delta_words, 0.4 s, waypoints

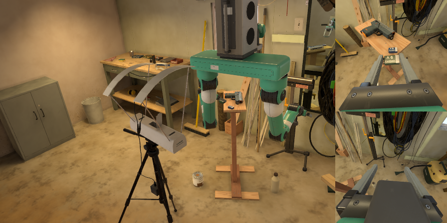R 832 929 1623, 58 54 61, 73 0 -69, 80. L 313 850 1850, 62 59 51, 64 0 -77, 47. Base. Camera 1878, -6 43 90, 99 13 0

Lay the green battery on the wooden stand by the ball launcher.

R right 0 L right 69 down 39 away 123 tipnear 2 tipleft 3 close 8 B500500500
